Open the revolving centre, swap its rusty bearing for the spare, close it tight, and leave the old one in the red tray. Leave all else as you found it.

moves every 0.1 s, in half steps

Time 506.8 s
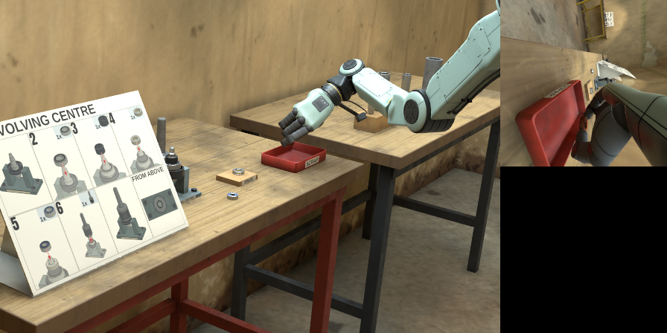C518 R536656776437575521464495407013t522533629i524578631m508554578r487551569e613611716

R500540498
R500528500
R500518500
R500514498500500500500i500496499
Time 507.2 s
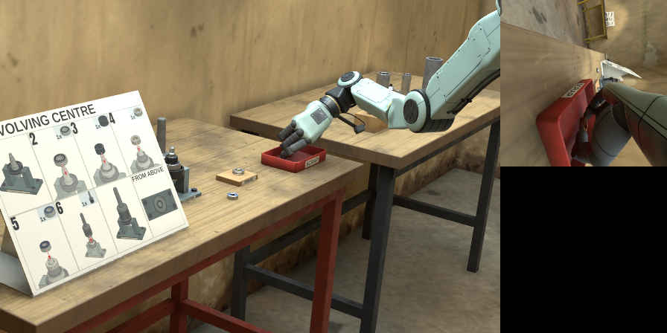C518 R535663776436574521464495407013t522533629i524578631m508554578r487551569e613611716

R500508500t500501500i500499500
R500502500500498500500t500499500i500501500
hold
Rt500498500
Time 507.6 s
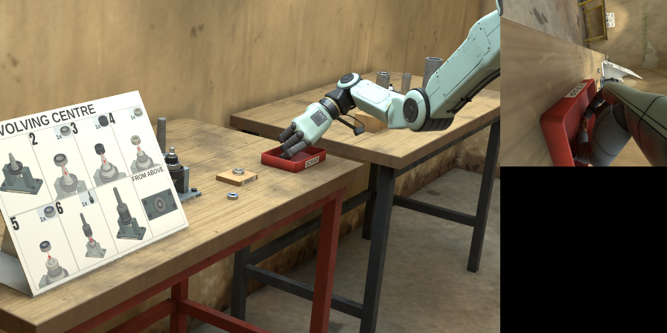C518 R535664776436574520465495406014t522533629i523579631m508554578r487551569e612610716

Rt500498500i500501499
Rt501496501i500503500
Rt501495501i500504500
Rt501496500
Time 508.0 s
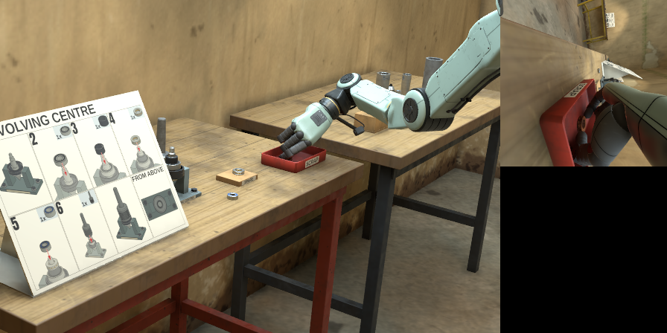C518 R535664776436574520465495406018t522530629i523581631m508554578r487551569e612610716

R500494500t501497500i500501500
R500482500
R500470500t500501500i499500500m500499503r500499503
R500462500t499502500m500499507r500499506
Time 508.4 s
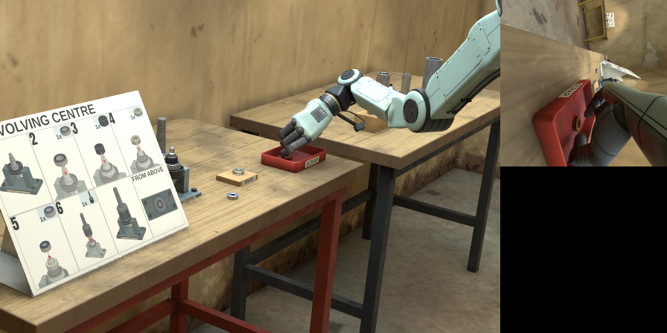C518 R535660776436574520465495406022t523527629i523583631m508553578r487550569e613611716

R490462486498504499500t499500500i499503500m500500507r500499507
R473466465493510498500m500500507r500499506
R455476443490516494500m500500505r500499505
R443486425487522491500t500499500
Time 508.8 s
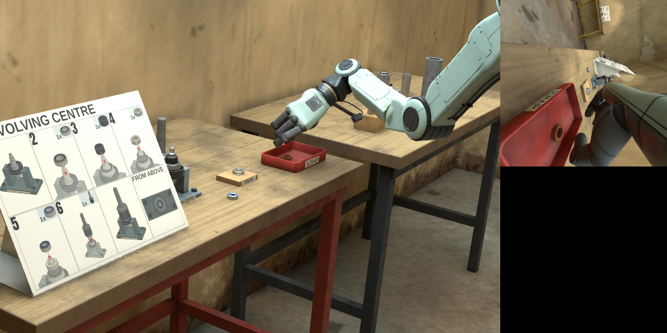C518 R530653769440577521458493410023t522527629i522586631m508553587r487549578e611615710

R442492421487524491500m500500502
R451496434487524491500r500500501
R462498452486526491500
R471498466483528490500
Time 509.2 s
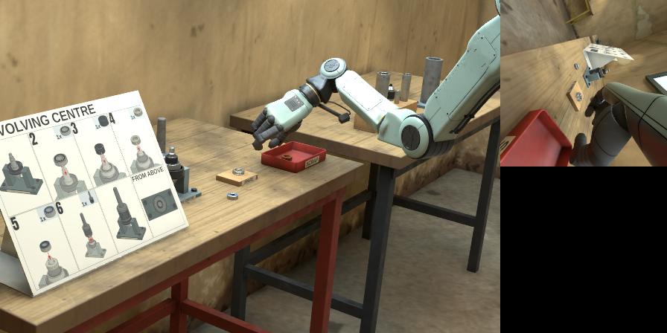C518 R520652755451584524440488421024t522527629i522586631m508553589r487548580e609621698

R477496475483530490500
R480498476485530489500
R480498478485530489500
R480498478485530487500
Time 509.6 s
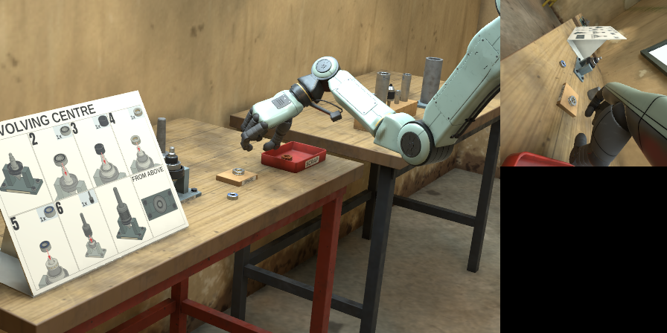C518 R516652749465591523423486438024t522527629i522586631m508553589r487548580e608623693

R480498478485530487500
R480498478483530490500
R480498478483530490500
R480498478485530487500
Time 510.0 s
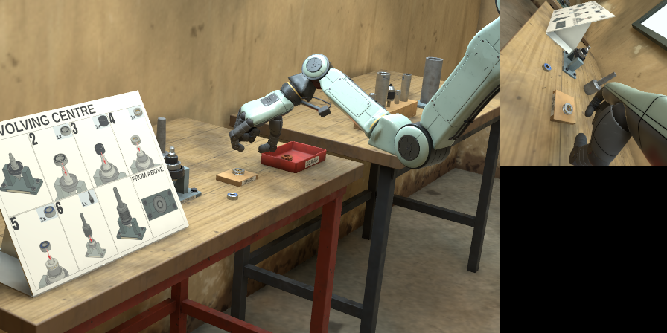C518 R512652744479596517409487460024t522527629i522586631m508553589r487548580e605624690

R480498478485530487500
R480498478485530487500
R481498480485530487500
R481498480485530489500
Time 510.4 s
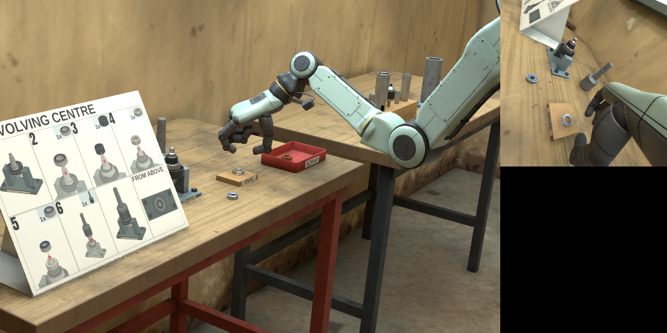C518 R508652739492599509402493483024t522527629i522586631m508553589r487548580e601623688

R481498480485528489500
R484498483487524491500
R489498488492518494500
hold
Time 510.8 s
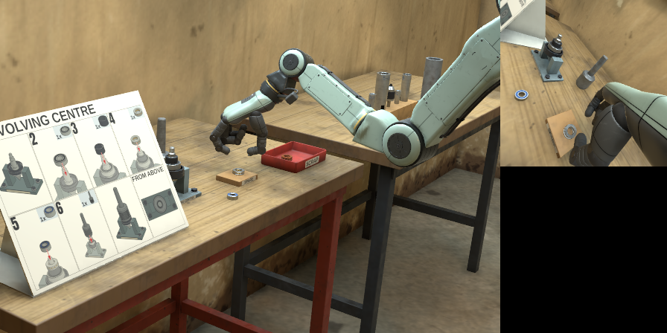C518 R505652735500600500400500502024t522527629i522586631m508553589r487548580e598622687

hold
hold
R501512498499500502500
R502524493499500504500
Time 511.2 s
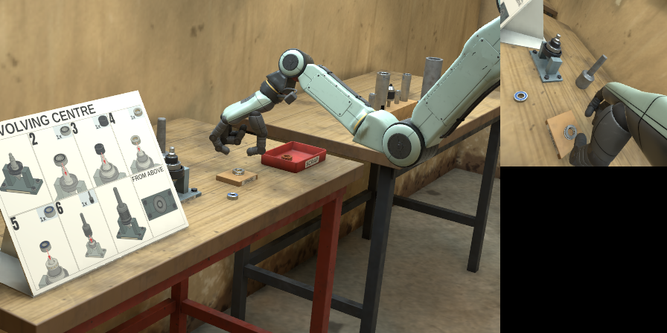C518 R505652735499600500400499503024t522527629i522586631m508553589r487548580e598622687

R504536493
R504542493501500504500
R503538495
R500528500
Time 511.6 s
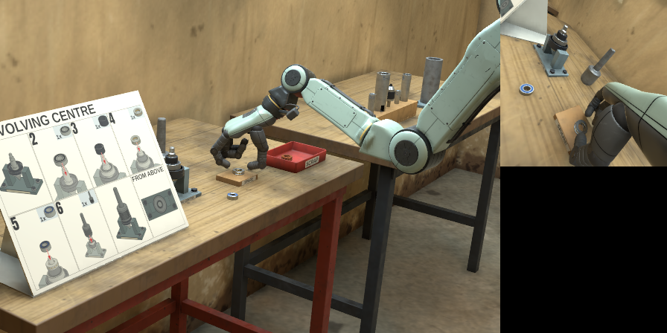C518 R506661734497600500400497503024t522527629i522586631m508553589r487548580e602625684

R500518500
R500514500500502500500t500502500i500498500
R500506500500500500500t500505500i501494500
hold
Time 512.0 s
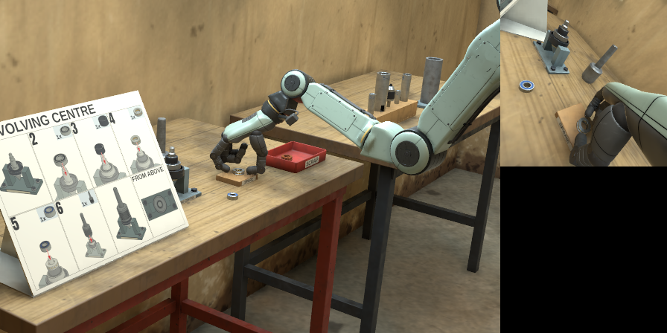C518 R506663734497600500400497503021t522528628i522584631m508553589r487548580e602625684

Ri501495500
Ri500495500
Ri500495500
Rt500502500i500495500
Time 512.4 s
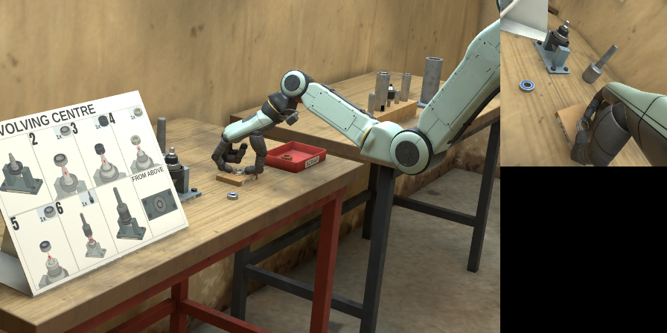C518 R506663734497600500400497503015t522531628i523579630m508553589r487548580e602625684

Rt500499500i500499500
Rt500502499i500498499m500500497r500500497
Rm500500496r500500496
R502500500t500504499i500496499
R502494500m500500496r500500497
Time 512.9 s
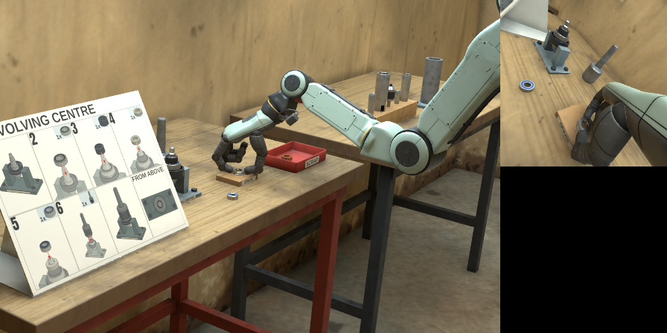C518 R506663734497600500400497503013t522533628i523577630m508553586r487549576e602625684

R500488500i501496499m500500496r500500497
R500482500
R500478498i501495498m500500496r500500497
R497472497500498500500
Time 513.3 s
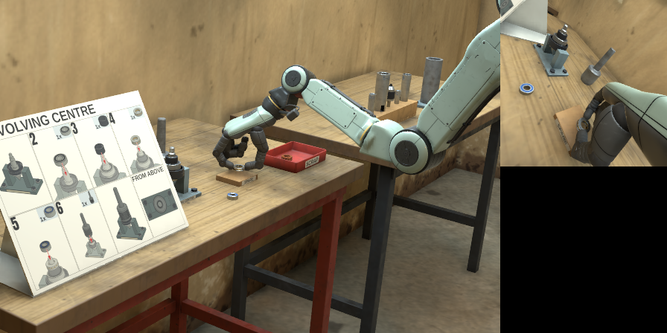C518 R506660734497600500400497503012t522534628i524577631m508553581r487549573e602625684

R487460487500494500500m500500497r500501497
R475448473500492498500
R459444456500490498500
R447448441500488498500m500501499r500502499
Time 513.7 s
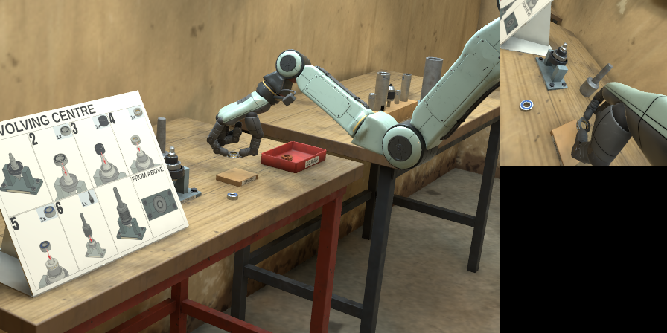C518 R501649728497600500400497497012t522534629i523577631m508553578r487550570e596622685

R439452432500486498500
R438460431500484498500
R438462431500486500500
R438462431500486500500
